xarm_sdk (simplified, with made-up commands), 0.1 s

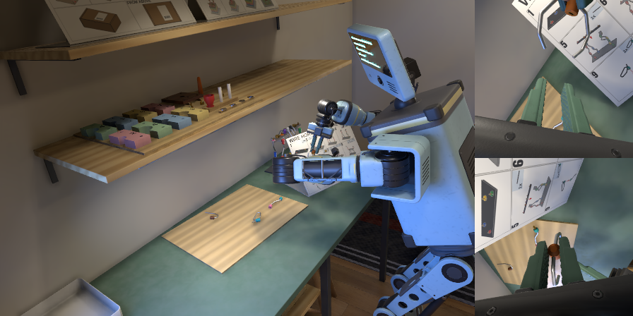R 517 -133 223, 16 35 -92, -96 -15 -22, 15. L 492 -26 188, 88 -37 -30, -43 -37 -82, 20. Base. Camera -251 1272 916, 61 -68 -40, -77 -62 -12
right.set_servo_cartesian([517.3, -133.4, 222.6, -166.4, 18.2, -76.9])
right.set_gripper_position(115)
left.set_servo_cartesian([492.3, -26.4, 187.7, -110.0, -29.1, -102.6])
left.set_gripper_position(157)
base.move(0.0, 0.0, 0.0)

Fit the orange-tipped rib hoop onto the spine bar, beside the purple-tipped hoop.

right.set_servo_cartesian([526.1, -147.3, 239.2, -158.1, 13.3, -72.1])
right.set_gripper_position(0)
left.set_servo_cartesian([508.8, -17.0, 172.3, -120.3, -29.8, -97.0])
base.move(0.0, 0.1, 0.0)
